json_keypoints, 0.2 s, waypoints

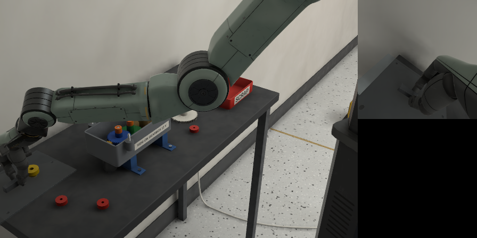R 477 562 825, 0 0 -100, 92 40 0, 1, tips 21 40 148, 23 67 151, 8 54 75, -13 51 68. Camera -471 643 1528, 74 -42 -53, -50 -87 0
{"arm": {"points": [477.3, 562.4, 945.0, 467.6, 557.8, 825.0, 487.3, 566.5, 825.0], "thumb": [21.3, 39.9, 148.4], "index": [23.5, 66.9, 150.6], "middle": [8.2, 54.1, 75.3], "ring": [-13.5, 51.5, 67.5]}}

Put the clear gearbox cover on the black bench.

{"arm": {"points": [477.3, 561.6, 944.8, 468.1, 557.3, 824.8, 486.4, 565.4, 824.8], "thumb": [24.3, 53.9, 144.4], "index": [24.5, 52.9, 145.6], "middle": [8.2, 54.1, 75.2], "ring": [-13.5, 50.9, 67.6]}}
